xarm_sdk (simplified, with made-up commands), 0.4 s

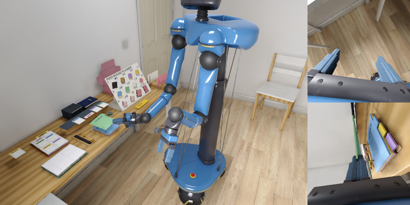R 643 -25 75, 96 -28 -9, -11 -6 -99, 3. L 444 457 142, 39 25 -89, 10 -97 -23, 94. Base. Camera 689 1193 919, -23 -83 -51, -96 29 -4
right.set_servo_cartesian([643.5, -25.0, 74.8, -95.0, -4.8, -106.0])
right.set_gripper_position(27)
left.set_servo_cartesian([443.7, 456.6, 142.2, -165.4, -23.5, -0.2])
left.set_gripper_position(850)
base.move(0.0, 0.0, 0.0)

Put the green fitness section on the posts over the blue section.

right.set_servo_cartesian([634.4, -27.5, 60.4, -94.9, -4.8, -106.0])
right.set_gripper_position(0)
left.set_servo_cartesian([443.9, 456.8, 141.9, -165.4, -23.4, -0.2])
